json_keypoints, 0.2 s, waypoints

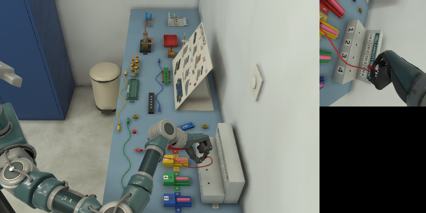R 630 -356 164, 23 -67 -70, 93 37 -5, 0, tips 17 37 105, 19 57 108, 6 45 62, -10 43 56, -22 42 51. Base. Camera 137 -803 1040, 39 61 -69, 84 -54 1
{"arm": {"points": [601.6, -275.2, 247.8, 620.4, -359.8, 164.3, 638.9, -352.4, 163.3], "thumb": [17.1, 37.2, 105.2], "index": [18.8, 56.5, 107.7], "middle": [6.1, 45.1, 62.5], "ring": [-10.2, 43.0, 56.1], "little": [-22.1, 41.8, 50.6]}, "base": [0.0, 0.0, 0.000]}

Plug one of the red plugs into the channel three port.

{"arm": {"points": [622.9, -277.7, 224.9, 644.4, -367.8, 147.9, 662.3, -359.3, 145.6], "thumb": [21.3, 62.2, 88.2], "index": [25.8, 28.5, 80.6], "middle": [6.1, 44.3, 63.2], "ring": [-10.6, 42.5, 55.9], "little": [-21.7, 41.8, 50.5]}, "base": [0.0, 0.2, 0.000]}
